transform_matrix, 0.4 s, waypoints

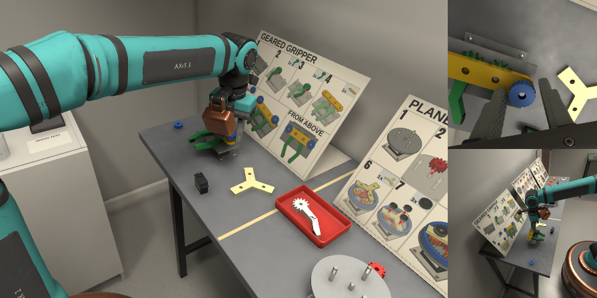R 608 77 87, 0 0 -100, 39 -92 0, 39. Camera 123 -422 568, 54 58 -61, 75 -66 3
matrix: 0.921 0.389 0.003 0.608 0.389 -0.921 0.005 0.077 0.004 -0.003 -1.000 0.087; gripper: 0.039

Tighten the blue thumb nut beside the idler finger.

matrix: 0.815 0.580 0.000 0.608 0.580 -0.815 0.005 0.077 0.003 -0.004 -1.000 0.088; gripper: 0.040
